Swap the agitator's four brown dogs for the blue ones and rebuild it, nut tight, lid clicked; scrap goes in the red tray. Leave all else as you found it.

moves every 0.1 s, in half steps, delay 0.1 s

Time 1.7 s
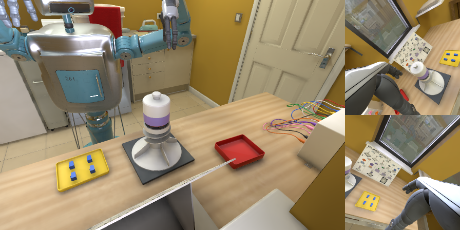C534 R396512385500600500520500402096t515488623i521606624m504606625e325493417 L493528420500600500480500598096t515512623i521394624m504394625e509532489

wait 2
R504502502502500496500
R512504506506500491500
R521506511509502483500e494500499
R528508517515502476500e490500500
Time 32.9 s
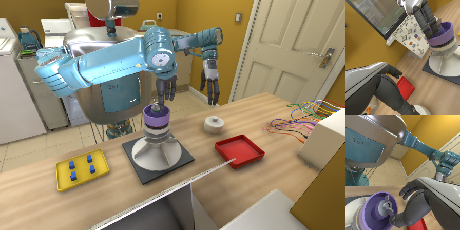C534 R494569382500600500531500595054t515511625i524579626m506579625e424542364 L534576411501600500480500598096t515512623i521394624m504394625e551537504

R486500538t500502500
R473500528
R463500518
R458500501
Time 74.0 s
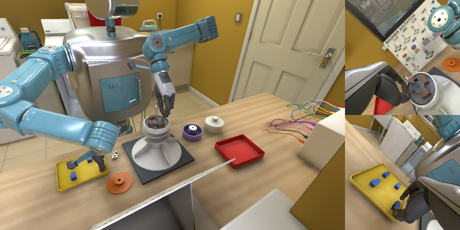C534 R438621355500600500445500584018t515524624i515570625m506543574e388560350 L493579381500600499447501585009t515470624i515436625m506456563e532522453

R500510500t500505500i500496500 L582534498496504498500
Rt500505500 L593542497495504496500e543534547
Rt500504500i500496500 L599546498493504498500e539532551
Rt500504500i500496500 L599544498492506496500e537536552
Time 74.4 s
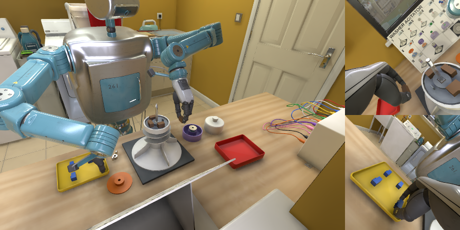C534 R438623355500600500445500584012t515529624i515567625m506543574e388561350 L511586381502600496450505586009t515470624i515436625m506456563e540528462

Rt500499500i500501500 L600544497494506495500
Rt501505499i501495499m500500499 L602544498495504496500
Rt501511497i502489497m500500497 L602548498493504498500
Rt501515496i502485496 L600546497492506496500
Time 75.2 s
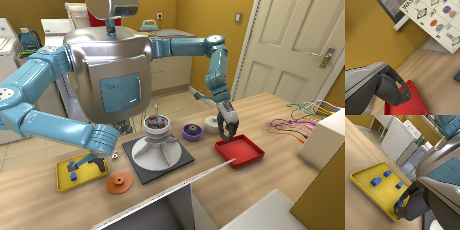C534 R438623355500600500445500584008t515531624i515564625m507544570e388561350 L554606379506599487457514589009t515470624i515436625m506456563e550543478

R503456500500508500500m500500497 L554562494e500534490
R507442502500516500500 L527564492e498536484
R515440506500534500500m500500497e488470497 L511552494497500500500e498528487
R521444511500552500500e480472497 L503536498t502489497i502512496m500499500
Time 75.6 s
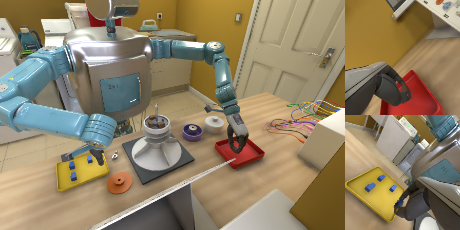C534 R439613356500600500453500588008t515531624i516565625m507544567e387558349 L564619378507599485459517590009t515470624i515436625m506456563e550550476

R524448512500562500500m500500497e476478498 L499516498t500496499i500504499
R527450512502566499500e472482499 L499504498t500501500i500499500m500501500
R527450512502566499500e467480500 Lt500501500i500499500m500501500
R525450513500566500500m500501499 Lt500502500i500498500
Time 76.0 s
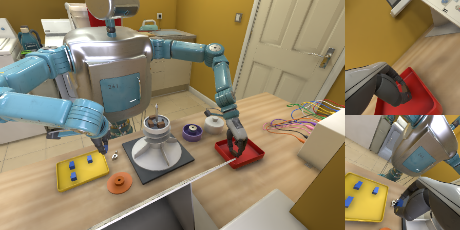C534 R444601358500600500498500600008t515531624i516565625m507544563e382552349 L565622377507598484459518590011t515471624i515435626m506456563e550553475

R526450511500564500500 Lt500502500i500498500
R526452511502564499500 L500498500t500504500i500496500
R526452511502566499500e464472505 L498488501t500503500m500500501
R525450513500566500500 L498476504m500500505
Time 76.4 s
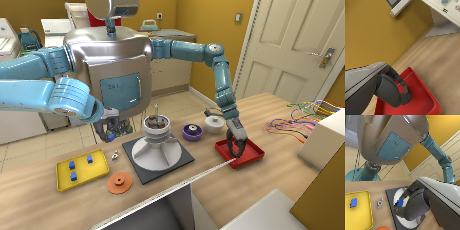C534 R451589361500600500550500587008t515531624i516565625m507545563e372546350 L564621377507598484459517590016t515475624i515431626m506456563e550552475

R525448513500564500500 L493454510t500501500m500500506
R527452512500564500500 L486438521503502500500t500501500m500500506
R527452512502566499500 L471430535506506501500m500500506
R525450513502566499500e483456511 L458430547508510501500m500500505
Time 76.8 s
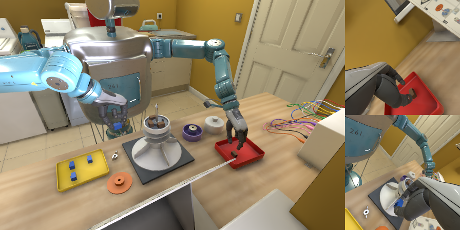C534 R456580363500600499581501559008t515531624i516565625m507545563e368541351 L562611381507599485460517590017t515476624i515430626m506457569e551548479

R524450512500566500500 L448432554510512503500m500501503
R527450512500566500500 L446434558510512503500m500500502e500460553
R530454513502566499500 L446434558510512503500
R532458513502566499500 L446436558511512504500m500499501
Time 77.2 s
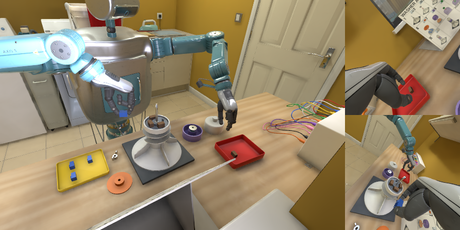C534 R462568366500600500600500508008t515531624i516565625m507545563e368528354 L550594394505599491469510594017t515476624i515430626m506457573e552538493

R536464515500568500500 L445436557509512506500
R542472516500568500500 L447436556509512506500
R549480518500568500500e567434529 L452442552510512503500
R553486520500566500500e579436535 L458450544508510504500
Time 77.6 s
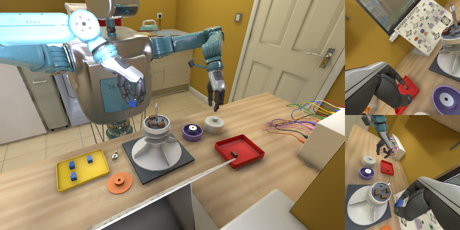C534 R470562369500600500594500465008t515531624i516565625m507545563e375519357 L540583405502600496476504597018t515476624i515430626m506457574e551535500

R559490528499562498500e589444541 L471464532505506504500
R562494536499556498500e599454548 L485478519504504502500
R561500537500550500500e596464550 L493490508
R556506538502542499500e587478549
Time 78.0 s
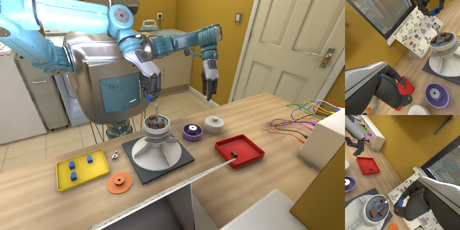C534 R482560376499600500570500428008t515531624i516565625m507545563e394507366 L534576411500600500480500598018t515476624i515430626m506456574e550533505

R543530530499530498500e569494535
R527556519499520498500e555510519
R514570509500510500500e537520502
R505574504e525524493
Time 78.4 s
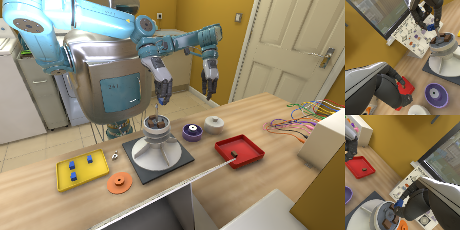C534 R491569381500600500554500416008t515531624i516565625m507545563e410505374 L534576411500600500480500598018t515476624i515430626m506456574e550532505

R501558502
R498536501
R498516501
R500506500
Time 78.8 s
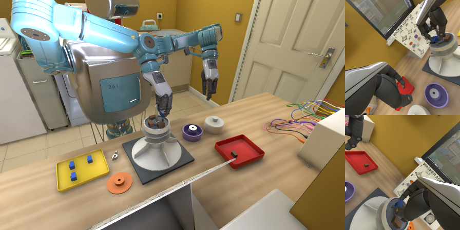C534 R491579382499600500553500415008t515531624i516565625m507545563e414509372 L534576411500600500480500598018t515476624i515430626m506456574e550532505

hold
hold
hold
R500504500500502500500t503514496i502485495
R500508503500504500500
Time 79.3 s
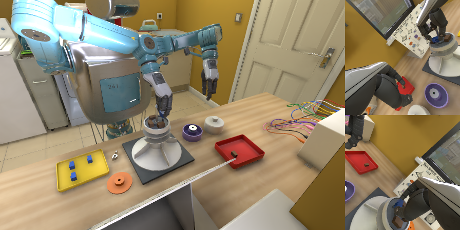C534 R491580382500600500553500415008t515531624i516565625m507545563e414510372 L534576411500600500480500598018t515476624i515430626m506456574e550532505

R501512504500506500500
R501514504
R501514502
R500512500
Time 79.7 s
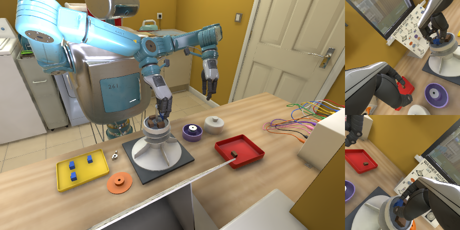C534 R491582382499600500551500414009t517531624i516564625m507545563e416510373 L534576411500600500480500598018t515476624i515430626m506456574e550532505

hold
hold
hold
R500504500
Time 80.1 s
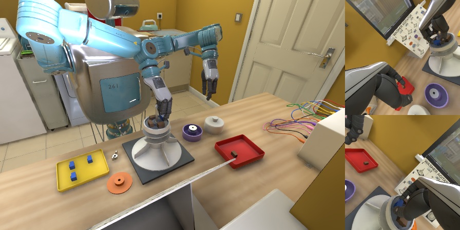C534 R491584382499600500551500414009t517531624i516564625m507545563e416511372 L534576411500600500480500598018t515476624i515430626m506456574e550532505

R500508500
R500510500t500514496
R500510500
hold
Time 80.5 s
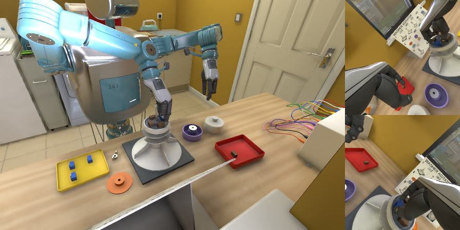C534 R491585382500600500551500414009t516531624i516564625m507545563e417512372 L534576411500600500480500598018t515476624i515430626m506456574e550532505

hold
hold
Rt501507498i501493498
Rt501500500i500499500
Rt500499500i500501500
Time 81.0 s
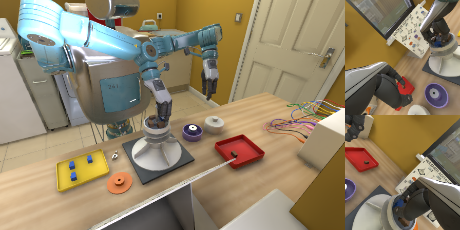C534 R491586382500600500551500414009t516530624i516565625m507545563e417512372 L534576411500600500480500598018t515476624i515430626m506456574e550532505

Rt500499500i500502500
Rt500498500i500502500
R500502500t500497500i500502500
Ri500502500
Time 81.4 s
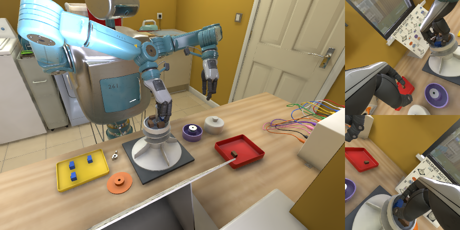C534 R491586382500600500551500414013t516528624i516567625m507545563e417512372 L534576411500600500480500598018t515476624i515430626m506456574e550532505

Rt500496500m500499504
Rm500499505
Rm500499505
R500494500t500497500
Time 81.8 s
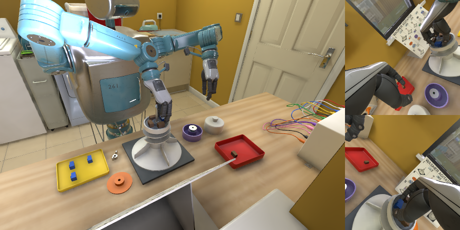C534 R491586382500600500551500414016t516525624i516569625m507544567e417512372 L534576411500600500480500598018t515476624i515430626m506456574e550532505

R500482500
R500466500m500500501
R502448499t499500500m500500503e484476509
R502436499t500501500m500500504e480472510 L495500496500502500500
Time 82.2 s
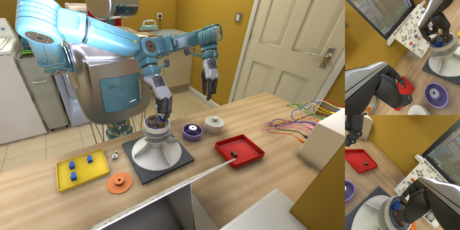C534 R491581382499600500551500414018t516523624i516569625m507543569e416511372 L534576411500600500480500598018t515476624i515430626m506456574e550532505

R499432498m500500504e482472513 L487500492500506500500
R495432496i499501500 L471502482500510500500
R487436490m500500502 L453502468500516500500e497480460
R470450477500498500500 L438500454500524500500e495476444
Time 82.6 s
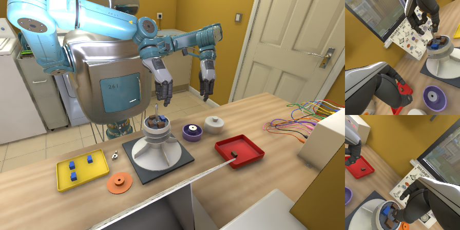C534 R490564381500600500551500414018t515524624i515570625m507543573e410504375 L528576407500600500488500599018t515476624i515430626m506456574e550530500

R447470463500494500500 L426500446500528500500e494478432
R428492454500494500500 L422502441500532500500e492484426
R415512451500496500500 L424500440498536501500e485486421
R413532455 L433500438498542501500
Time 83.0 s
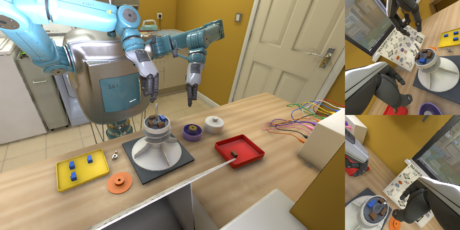C534 R478561373500600500554500416018t515524624i515570625m507543574e398503370 L514576397500600500508500600018t515476624i515430626m506456574e548527488

R414544460500498500500 L446498436498548501500
R419556463 L460496435500552500500
R423564465 L472496433500556500500
R426570466e430542480 L472498441498558501500
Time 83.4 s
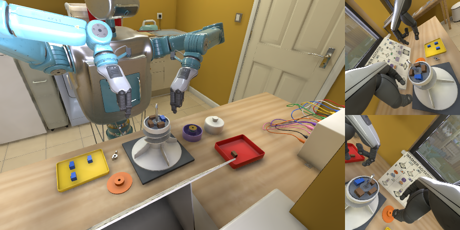C534 R458573364500600500555499416018t515524624i515570625m507543574e375512361 L503575381500600501548499588018t515476624i515430626m506456574e544530467

R429572466e431544485 L464504452498560501500
R430572468 L456506468499560498500
R430572468 L452510483499554498500
R430572468 L461522492500540500500
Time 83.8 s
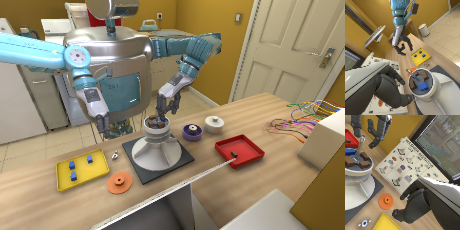C534 R444587357500600500555499416018t515524624i515570625m507543574e364520358 L495576374500600500577500564018t515476624i515430626m506456574e539536455

R430572468e421580502 L475536497500524500500
R430572468e420590510 L486540498500512500500
R429572466e419584522 L494536499
R435568467e427570533 L498524501t500496500i500506500e503506500
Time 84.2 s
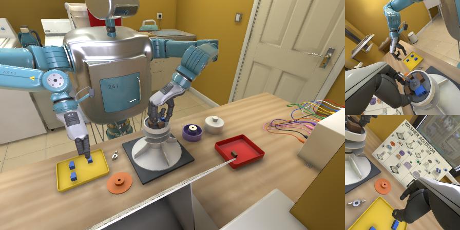C534 R429602350500600500555500416018t515524624i515570625m507543574e346537359 L490583373500600501587500550018t515476624i515430626m506456574e536541449

R443560471e437556536 L501510502
R453546478e456540531 Lt500496500i500506500
R469532486 Lt500496500i500506500
R484518492 Lt500501500i500502499
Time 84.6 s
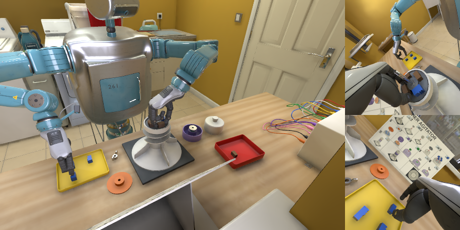C534 R418614345500600500555500416018t515524624i515570625m507543574e333550366 L490585373500600500587500550012t515473624i515435626m506456574e536542449

Lt501495499i501507498m500500499
Lt501489497i502512496m500500497
Lt501484495i502515495
Lm500500497
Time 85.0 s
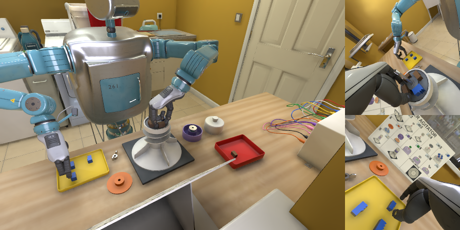C534 R416616344500600499555499416018t515524624i515570625m507543574e331551367 L490585373500600500586500550010t515472624i516438625m507456572e536542449

Lt501484495i502515495m500500497
Lt501485496m500500497
Lm500500497
Lm500500497
R502502499 L502494499
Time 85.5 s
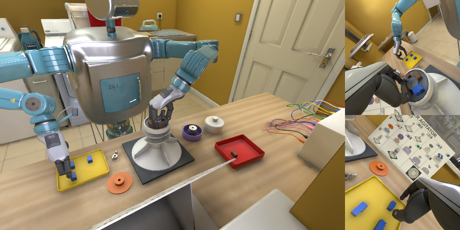C534 R417616344500600499555500416018t515524624i515570625m507543574e331551367 L490586373500600500586500550009t515471624i515438625m507456568e536542449

R506508501500504500500 L502482499m500500497
R507518502500506500500 L503468498500498500500
R507530502500504500500 L509458498500494500500m500500497
R506532501500504500500 L521462501500480500500
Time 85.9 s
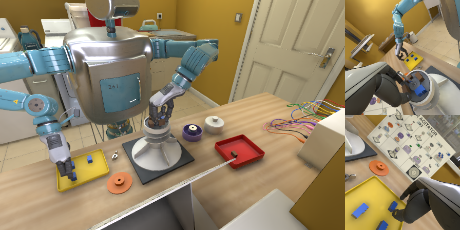C534 R417617344500600499553499415018t515524624i515570625m507543574e333551366 L490582373500600500586500551009t515471624i515438625m507456565e536540449

R503524500 L536472505499462498500
R501514502t500505500i500496500 L553490510499450498500m500499499e529474551
L567504512497446500500e531478557
R500502500i500495500 L576520510496448501500e530488560
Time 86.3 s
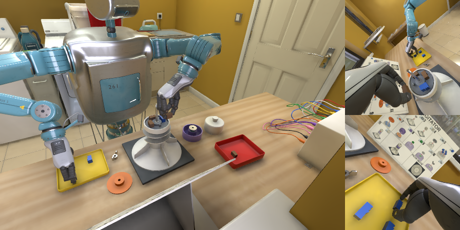C534 R418623345500600499551499414017t515525624i515570625m507543574e335552364 L498576374500600500571500570009t515471624i515438625m507456563e539535456

Rt499504500i500495500 L583532510494454499500
Rt499504500i500495500 L586540510494460499500
Rt500501500i501498500 L586544510494462499500
Rt501507498i501493498m500500499 L584544509494460499500
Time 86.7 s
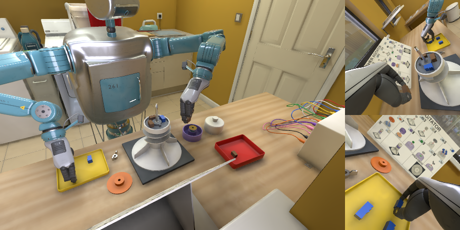C534 R418623345500600499551499414010t515529625i515565626m507543574e335552364 L515582376501600496542503590010t515471624i515438625m507455563e545535467

Rt502513496i502487496m500500497 L584544509493460498500
Rt502515495i502486495 L586544510493462498500e512508536
Rt502516495i503484495m500500497 L586542510493462500500
R500494500i502485495m500500497 L584540509493460500500
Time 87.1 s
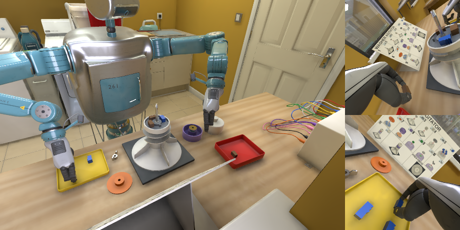C534 R418623345500600500551500414008t515530624i515564625m507543571e335552364 L533592378503600492515507599010t515471624i515438625m507455563e549538476

R500482500m500500497 L584544509493460500500
R507462502500498500500m500500497 L586544510493462500500
R516442508500492500500 L586544510493462500500
R535432516501484502500m500500497 L582546508491462502500e504522502
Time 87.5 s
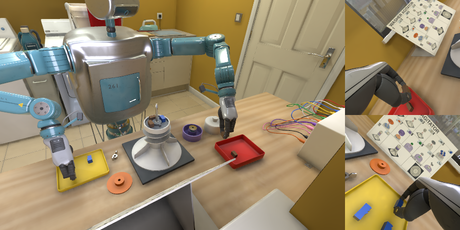C534 R419619345500600500552500414008t516530624i515564625m507543568e335551364 L552601379505599488485512598010t515471624i515438625m507455563e551543480

R558432526501476502500 L575550506491466502500
R574436534500470500500m500500497 L560558502494474502500
R576438538500468500500e558454471 L537566499498484501500
R575440536500468500500e560450477 L516560495
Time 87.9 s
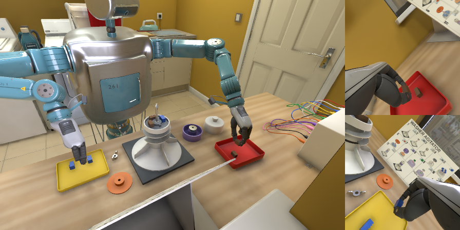C534 R430605350500600500565500424008t516530624i515564625m507543565e341545360 L568612381506599484462517591010t515471624i515438625m507455563e551548480

R575440536500468500500m500501499 L506544495499498498500
R576438538502468499500 L500526497t501492498i501507498
R576438538502468499500 L499510498t500499500i500501500
R577440535502468499500 Lt500501500i500499500
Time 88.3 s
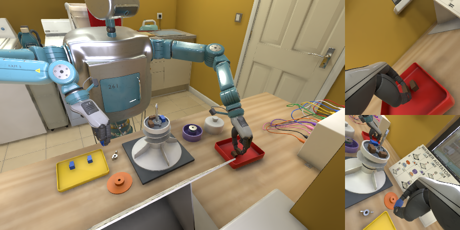C534 R446591358499600500581500442009t516530624i515564625m507544563e355535356 L570622380507598484459517590010t515471624i515438625m507455563e551554478

R576444530500466500500e562460496 Lt500502500i500499500
R578450524499460498500e564468499 Lt500502500i500498500
R578460514499452498500e560484497 Lt500503500i500498500
R577474502502446499500 L500494500t500503500i500497500
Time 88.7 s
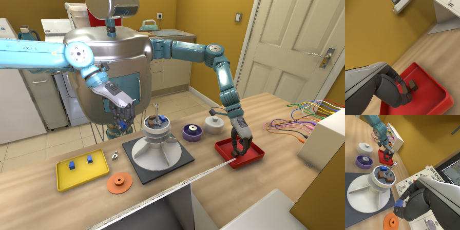C534 R463579365499600499594500465009t516530624i515564625m507544563e369527354 L570622380507598484459518590014t515474624i515435625m507455563e551554477

R573486490502442499500 L498482501t500502500i500496500m500501504
R568498494500438500500 L493464508m500502507
R563506507499438498500 L488444517503502500500m500501508
R555512523499442498500 L475432527504506502500i500499500m499500506e504456532
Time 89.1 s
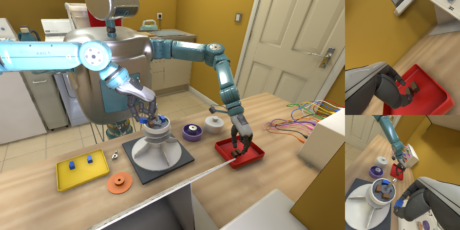C534 R479576364499600500600501507009t516530624i515564625m507544563e383530353 L569618380507598484459518590017t515476624i515431626m507456566e551552479

R545518536499446498500 L456430538507508502500m499500505
R532518536499458498500 L443432548508510501500m500500502
R521514527500472500500 L438436554510512503500m500500502
R511506514500486500500 L436434554508512504500
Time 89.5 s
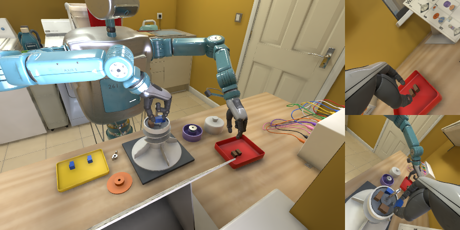C534 R489579371500600500590500544009t516530624i515564625m507544563e397537353 L561603388506599488464514592018t514476624i515430626m506457573e552544488

L436434554510512503500e497470545
R500500500 L437436553511512504500e496470541
R500500500500500500500 L437436553511512504500e492474536
L440438550509512506500e493478533
